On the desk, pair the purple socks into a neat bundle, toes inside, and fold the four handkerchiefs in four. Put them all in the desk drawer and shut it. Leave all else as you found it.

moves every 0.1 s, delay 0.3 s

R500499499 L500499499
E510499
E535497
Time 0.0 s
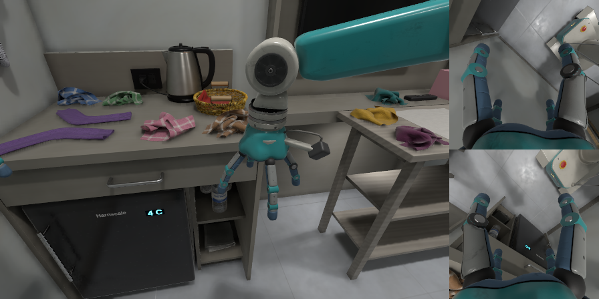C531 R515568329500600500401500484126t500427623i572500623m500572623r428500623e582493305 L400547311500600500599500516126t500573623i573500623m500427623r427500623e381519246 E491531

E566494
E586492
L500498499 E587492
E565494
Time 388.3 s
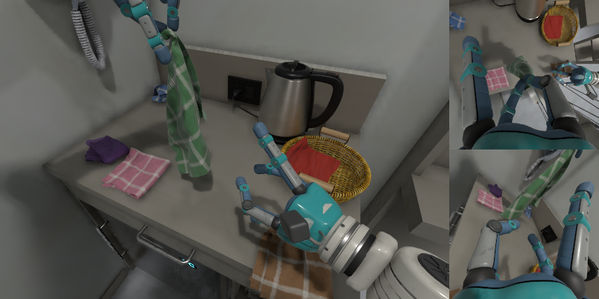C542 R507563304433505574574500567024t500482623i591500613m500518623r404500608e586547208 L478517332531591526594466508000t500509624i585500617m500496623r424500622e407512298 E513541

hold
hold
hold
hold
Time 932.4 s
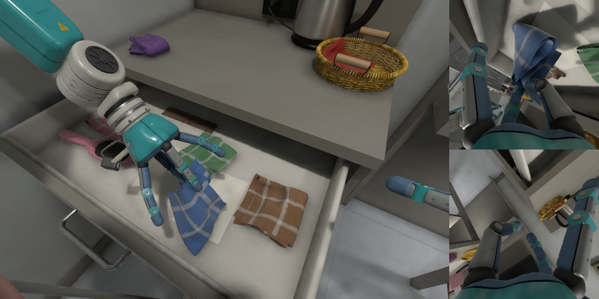C549 R561544269524562575519421559017t500485623i596500609m500515623r404500608e615513200 L487575298562568461451573549000t500504624i575500622m500492628r424500622e408484329 E531549

L497502504
L498501503
L498502503501500501500
L497502504
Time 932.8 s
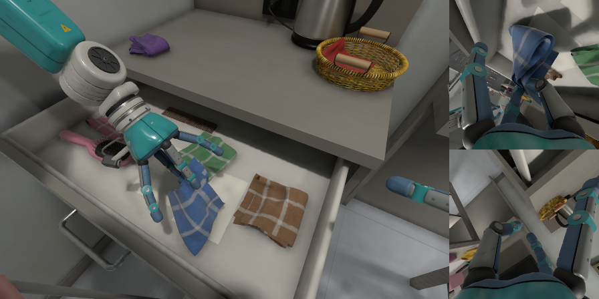C549 R561544269524562575519421559017t500485623i596500609m500515623r404500608e615513200 L486577300562568461451572549000t500504624i575500622m500492628r424500622e407485329 E531549

L498502504
L498502503
L498503502
L498503503
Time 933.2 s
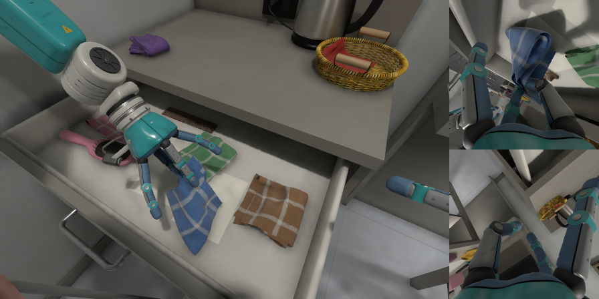C549 R561544269524562575519421559017t500485623i596500609m500515623r404500608e615513200 L485578302561569462450571549000t500504624i575500622m500492628r424500622e407485329 E531549

L498503504500500501500
L498503503
L498503503
L498503503
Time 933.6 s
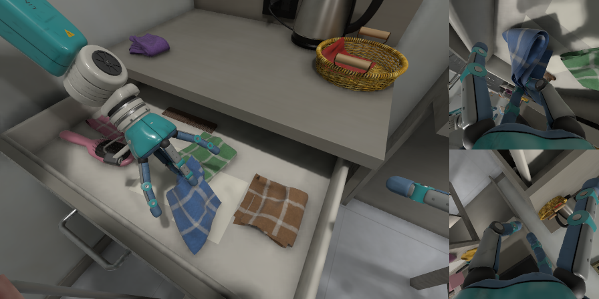C549 R561544269524562575519421559017t500485623i596500609m500515623r404500608e615513200 L485580303561569461450571549000t500504624i575500622m500492628r424500622e407486328 E531549

L498503503
L498503503500499501500
L498503503
L499503503
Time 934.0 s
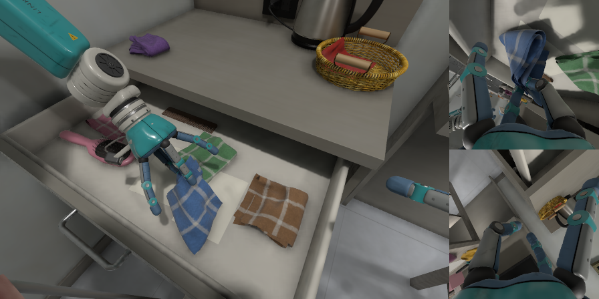C549 R561544269524562575519421559017t500485623i596500609m500515623r404500608e615513200 L484582305560570461450571549000t500504624i575500622m500492628r424500622e407487328 E531549

L498503502
L498503502
L498502502
L499501501
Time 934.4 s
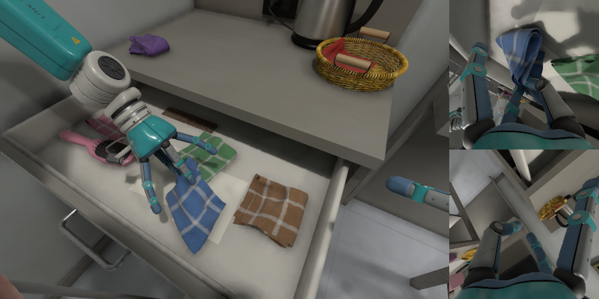C549 R561544269524562575519421559017t500485623i596500609m500515623r404500608e615513200 L483584306560570462449571549000t500504624i575500622m500492628r424500622e407489328 E531549

hold
L500499500
hold
hold
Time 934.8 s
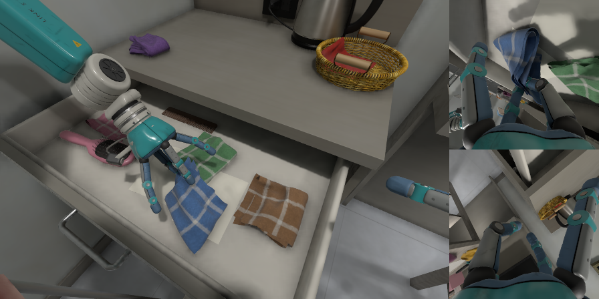C549 R561544269524562575519421559017t500485623i596500609m500515623r404500608e615513200 L483585307560570462448571549000t500504624i575500622m500492628r424500622e407490327 E531549

L500499500500500501500
L499500501
L499501503
L499502504500499500500
L499503503500499501500
L499503503500499501500
